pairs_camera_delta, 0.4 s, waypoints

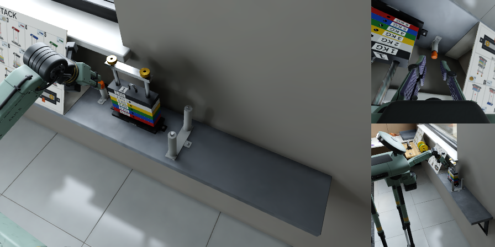R -302 -132 865, 6 3 100, -100 -1 6, 34. Base. Camera 806, 2 -56 -83

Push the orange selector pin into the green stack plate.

position x=+1 y=-14 z=+98 rotation rx=+7.4 ry=+1.2 rz=+8.0 | base forward=+0 left=+0 turn_left=+0.0
